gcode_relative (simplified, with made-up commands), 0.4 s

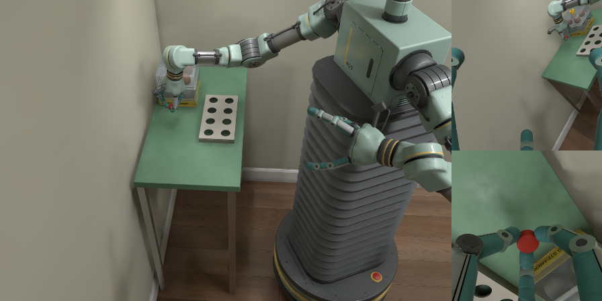R 583 -458 81, 14 -10 -98, -8 -99 9, 20, tips 0 -17 146, 16 9 147, -17 9 146. L 366 249 483, 51 -83 -21, -86 -48 -17, 142, tips 0 82 147, 71 -41 147, -71 -41 147. Base. Camera 836 913 1217, -23 -67 -71, -94 34 -1

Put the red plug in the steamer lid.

T1 G91 G1 X-15.0 Y-29.8 Z75.7 A0.0 B0.0 C0.0 S4.9
T1 M100 (thumb) 0.0 2.2 -1.4
T1 M100 (index) -3.5 -1.3 -3.1
T1 M100 (middle) 4.1 -1.5 -2.4
